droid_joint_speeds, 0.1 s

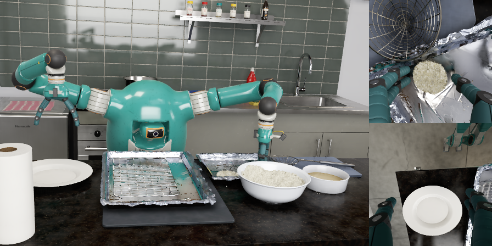R joints 120 108 -64 115 118 -109 -50, 371 -376 168, 1 0 -100, 0 100 0, 126, tips 0 -75 146, 12 74 147, -12 74 147. L joints 126 103 -101 107 -75 84 4, 449 419 25, 0 0 -100, 91 -40 0, 77, tips 0 48 145, 12 -46 147, -12 -46 147. Torso joints 400. Camera 1933 -184 565, -95 18 -24, 17 98 5

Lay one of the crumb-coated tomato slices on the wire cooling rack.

[0.00, -0.01, 0.00, 0.00, 0.00, 0.00, 0.01, 0.00, 0.000, 0.000, 0.000, 0.000, 0.000, 0.000, 0.000, 0.000, 0.000, -0.04, 0.00, -0.02, 0.00, -0.02, -0.05, -0.01, 0.39, 0.000, 0.000, 0.000, 0.000, 0.000, 0.000, 0.000, 0.000, 0.000, 0.000]
